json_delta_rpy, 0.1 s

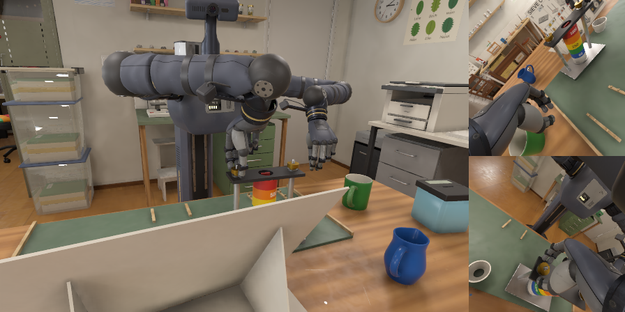R 524 -189 206, 0 0 -100, -96 27 0, 36, tips 15 21 124, 24 72 125, 7 73 125, -10 40 66, -21 39 59. L 473 126 141, 0 0 -100, -86 52 0, 11, tips 15 -34 124, 24 -60 126, 6 -60 126, -10 -40 66, -21 -39 59. Base. Camera 977 -500 411, -79 53 -31, 55 84 2

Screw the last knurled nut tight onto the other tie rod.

{"right": {"grip": 0.36, "thumb": {"thumb_x": -0.3, "thumb_y": 1.6, "thumb_z": -0.1}, "index": {"index_x": 0.0, "index_y": -2.0, "index_z": 0.0}, "middle": {"middle_x": 0.0, "middle_y": -2.0, "middle_z": 0.0}}}
